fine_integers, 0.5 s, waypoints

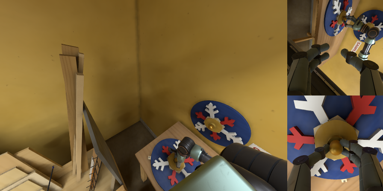R 239 -355 906, 1 0 -100, 73 -69 0, 21, tips 0 -19 145, 12 18 146, -12 19 146. L 154 36 1089, -4 -85 -53, 34 -51 79, 25, tips 0 21 145, 12 -20 147, -12 -20 147. Base. Head -26 39. Camera 128 -38 1690, 70 -34 -63, -44 -90 0
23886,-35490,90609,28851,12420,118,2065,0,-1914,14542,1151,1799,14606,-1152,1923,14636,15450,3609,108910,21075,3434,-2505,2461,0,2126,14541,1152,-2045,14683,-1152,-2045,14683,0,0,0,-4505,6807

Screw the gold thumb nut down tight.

24031,-35544,90576,31019,-5118,44,682,0,-757,14127,1152,1107,14402,-1151,1013,14339,15446,3521,108916,21075,3439,-2513,2496,0,2118,14571,1151,-2080,14693,-1151,-2080,14693,44,-42,4,-4476,6815
